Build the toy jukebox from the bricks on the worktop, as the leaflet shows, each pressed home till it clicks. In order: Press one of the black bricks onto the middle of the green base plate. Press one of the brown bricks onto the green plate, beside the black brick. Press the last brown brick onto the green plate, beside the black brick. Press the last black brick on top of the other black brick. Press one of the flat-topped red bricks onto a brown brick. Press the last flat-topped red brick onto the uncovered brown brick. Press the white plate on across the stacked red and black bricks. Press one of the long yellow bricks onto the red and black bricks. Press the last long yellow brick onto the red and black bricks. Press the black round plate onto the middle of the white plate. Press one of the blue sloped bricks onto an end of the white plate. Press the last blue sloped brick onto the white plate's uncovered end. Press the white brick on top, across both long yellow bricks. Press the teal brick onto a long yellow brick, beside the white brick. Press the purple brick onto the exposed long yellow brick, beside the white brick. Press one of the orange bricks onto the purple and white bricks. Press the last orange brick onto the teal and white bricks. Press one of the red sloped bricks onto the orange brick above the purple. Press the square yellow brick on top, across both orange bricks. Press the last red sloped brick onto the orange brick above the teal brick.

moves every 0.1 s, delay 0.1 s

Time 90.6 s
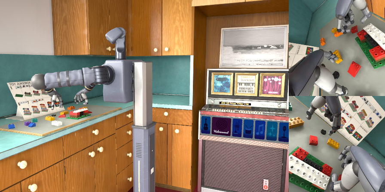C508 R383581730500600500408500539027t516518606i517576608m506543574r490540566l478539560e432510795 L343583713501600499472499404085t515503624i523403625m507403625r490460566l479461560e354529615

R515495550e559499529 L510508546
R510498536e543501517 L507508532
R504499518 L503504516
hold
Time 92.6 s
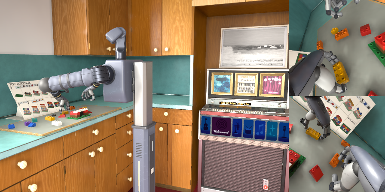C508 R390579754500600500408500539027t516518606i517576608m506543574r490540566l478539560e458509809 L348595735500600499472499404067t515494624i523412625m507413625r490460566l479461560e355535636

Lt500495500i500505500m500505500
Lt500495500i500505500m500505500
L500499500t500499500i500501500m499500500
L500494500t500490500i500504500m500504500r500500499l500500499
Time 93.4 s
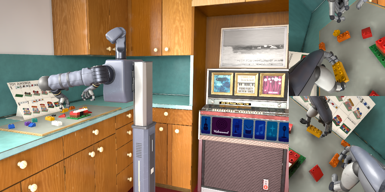C508 R390579754500600500408500539027t516518606i517576608m506543574r490540566l478539560e458509809 L348589735500600500472500404058t515489625i524416625m507416625r490460563l479461557e354533636

L523479489500502500500
L536481484500504499500r500500497
L546485479500505499500r500500497l500500498
L551490477500506500500e499489478
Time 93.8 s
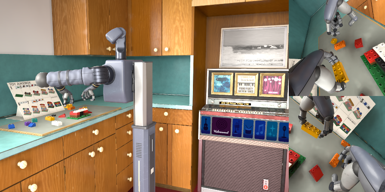C508 R390579754500600500408500539027t516518606i517576608m506543574r490540566l478539560e458509809 L360581730500600500468500405058t515490625i524417626m506417625r491460560l479460555e353527630

L550494478500506500500r500499497l500500498
L541499482499505499500
L530504487499503499500
L515505493r499499499l500499499
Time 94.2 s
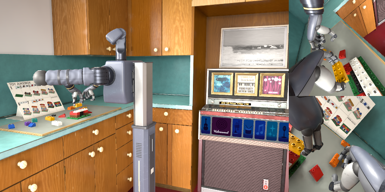C508 R390579754500600500408500539027t516518606i517576608m506543574r490540566l478539560e459510809 L379579721500600500461500408058t515490625i524417626m506417625r491459557l479460552e353524623

L505502498
hold
Lr500498499l500499499
L500500500500501500500
L500503499500501501500
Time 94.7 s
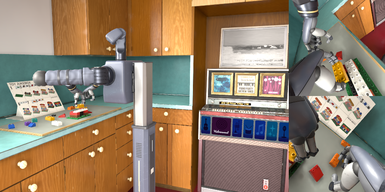C508 R390579754500600500408500539027t516518606i517576608m506543574r490540566l478539560e459510809 L381580720500600499461500408058t515490625i524417626m506417625r490458556l478459551e353524622

L500507499
L500508499
L501506499
hold
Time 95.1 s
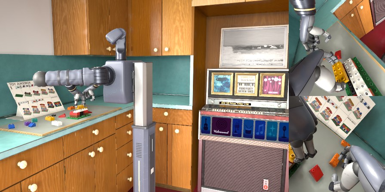C508 R390579754500600500408500539027t516518606i517576608m506543574r490540566l478539560e459510809 L381582720499600499460499408058t515490625i524417626m506417625r490457556l478458551e353526622

L502502499
L501502500
L501503500e500497500
hold
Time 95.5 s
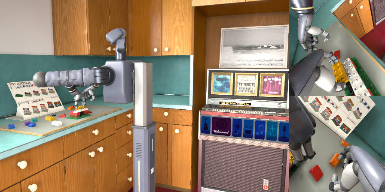C508 R390579754500600500408500539027t516518606i517576608m506543574r490540566l478539560e459510809 L382583720499600499460499408058t515490625i524417626m506417625r490457556l478458551e353526622

hold
hold
hold
L500502499t503470494i499515498m500515497
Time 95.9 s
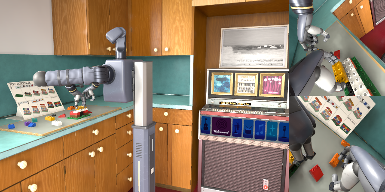C508 R390579754500600500408500539027t516518606i517576608m506543574r490540566l478539560e458509809 L382583720499600500460499408058t514490625i524417626m506417625r490457556l478458551e353525622

L500504499t503463491i498519497m500518496
L500507499t503462491m500519496
L500509499
L500512499
L500513500
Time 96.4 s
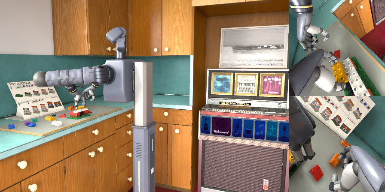C508 R390579754500600500408500539027t516518606i517576608m506543574r490540566l478539560e458509809 L382584720499600500460500408057t514489624i523417625m506417625r490457556l478458551e353526622

L500512499
L500511499
L500506499
L500501499
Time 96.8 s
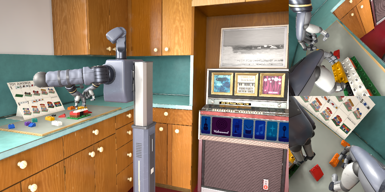C508 R390579754500600500408500539027t516518606i517576608m506543574r490540566l478539560e458509809 L382585720499600500460500408057t514490624i523418625m506418625r490457556l478458551e353526622

L500501499
L500501499
hold
hold
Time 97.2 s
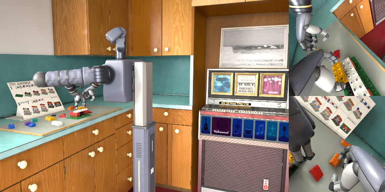C508 R390579754500600500408500539027t516518606i517576608m506543574r490540566l478539560e458509809 L382584720499600500460499408057t514490624i523418625m506417625r490457556l478458551e353526622

L500500499t503470495i499514499m500514497
L500499499t501490500i500505500m500505500
L500498499t500501500i500499500m500499500
L500496500t500502500i500498500m500498500
L500485500500500501500t500502500i500497500m500497500
L498475499t500503500i500496500m500496500
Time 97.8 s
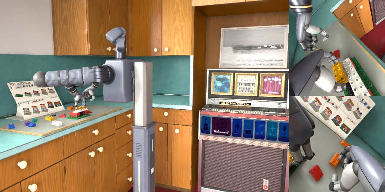C508 R390579754500600500408500539027t516518606i517576608m506543574r490540566l478539560e458509809 L382584720499600499460499408062t514492624i523416625m506416625r490457556l478458551e353526622

L489477492500502500500t500508500i500492500m500492500r500502504l500502504
L478485484500504500500t501506500i500494500m500494500r500501504l500501503
L463494473500505499500r500502507l501502506
L453501465500506499500t501500500l500500503e506504468
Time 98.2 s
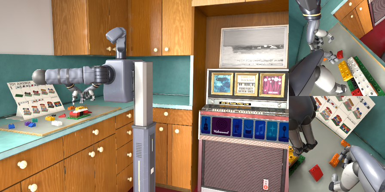C508 R390579754500600500408500539027t516518606i517576608m506543574r490540566l478539560e458509809 L377575716499600500458499409075t514499625i523409625m506409625r490459559l478460553e353523617

L448508462500507499500r500500504l500500503
L448514462499507500500t500499500r500500502l500500502
L449518463499507500500r500500502
L451518464500508500500
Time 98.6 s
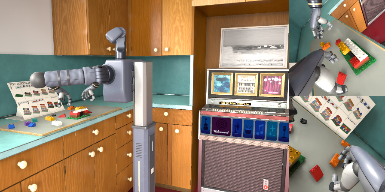C508 R390579754500600500408500539027t516518606i517576608m506543574r490540566l478539560e458509809 L356578700500600500449500414076t515499624i523408625m506408625r490459564l478460557e356526604

L459518470500506500500r500500502l500500501e503506493
L471516478500504500500
L485509489l500501501
L495503497499501501500
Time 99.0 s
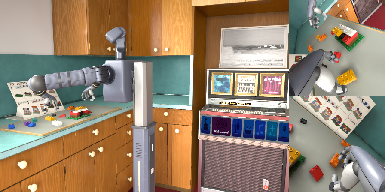C508 R390579754500600500408500539027t516518606i517576608m506543574r490540566l478539560e458509809 L339585687501600500442501419075t515498624i523408625m506408625r490459566l478460559e358530601

hold
Ll501500500
L501500500500500500500t500496500i500504500m500504500
Lt500488500i500512500m500512500
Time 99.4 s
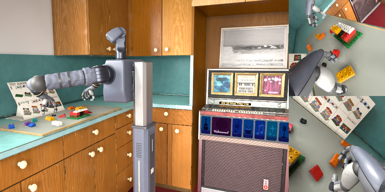C508 R390579754500600500408500539027t516518606i517576608m506543574r490540566l478539560e458509809 L338586687500600499441500419075t515498624i523408625m506408625r490459566l478461559e358530601

L500502500i500512500m500512500
L500509501t500489500i500511500m500512500
L501517501t500497500i500505500m500505500
L501519500t500498500i500504500m500503500
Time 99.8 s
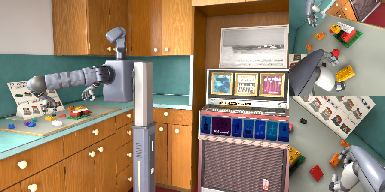C508 R390579754500600500408500539027t516518606i517576608m506543574r490540566l478539560e458509809 L338588687500600500441500419052t515487625i523420625m506420625r490459566l479461559e358531601

L500516499t500497500m500501500
L500510500i500502500m500502500r500500499
L500505500t501488498i500507499m500507498r500500497l500500498
Lt500499500i501500500m501500500r500501500l500500501
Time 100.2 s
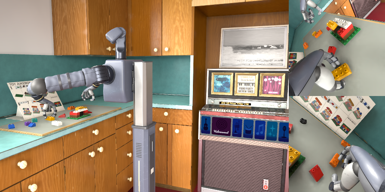C508 R390579754500600500408500539027t516518606i517576608m506543574r490540566l478539560e458509809 L338594687500600500441500419045t515483625i523424625m506424625r490459566l479461559e358534602

Lm500498500l500500501
hold
Li500498500
hold
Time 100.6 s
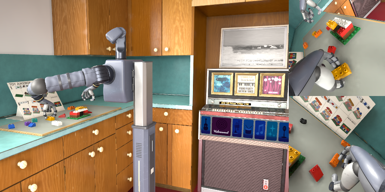C508 R390579754500600500408500539027t516518606i517576608m506543574r490540566l478539560e458509809 L338595687500600500441500419043t515482624i524425625m506424625r490460566l479461560e358534602

hold
Lt500494500i500505500m500504500
hold
L500501500i500505500m500504500
Lt500495500i500505500m500504500
Lt500496500i500505500m500504500
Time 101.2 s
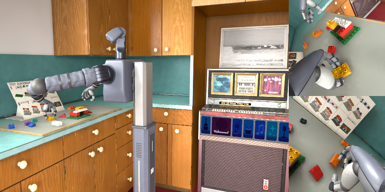C508 R390579754500600500408500539027t516518606i517576608m506543574r490540566l478539560e458509809 L338595687500600500441500419034t515477625i524429625m506427625r490460566l479461560e358534602

Lt500496500i500505500m500504500
Lt500501500i499500500m500504501
Lt500498499i499502499m500499500
Lt501488497i499506498m500503498r500499498l500500499
Lt502478494i499510498m500507497r500500497l500500497
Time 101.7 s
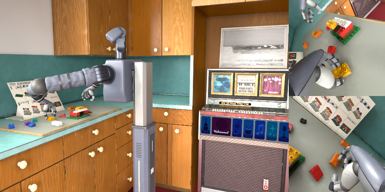C508 R390579754500600500408500539027t516518606i517576608m506543574r490540566l478539560e458509809 L338595687500600500441500419030t515476625i524431626m506431626r490460566l479461560e358534602

Lt502474492i499513497m500511496l501500497
Lr500500497
Lr500500497l501499497
Lm499511496
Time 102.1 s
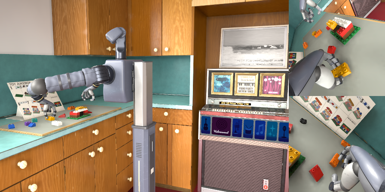C508 R390579754500600500408500539027t516518606i517576608m506543574r490540566l478539560e458509809 L338595687500600500441500419026t515473624i524432626m507431625r490460563l479461557e358534602

Lr500500497
Lr500500497l500500498
L500497500
L500492500r499499498l500500498
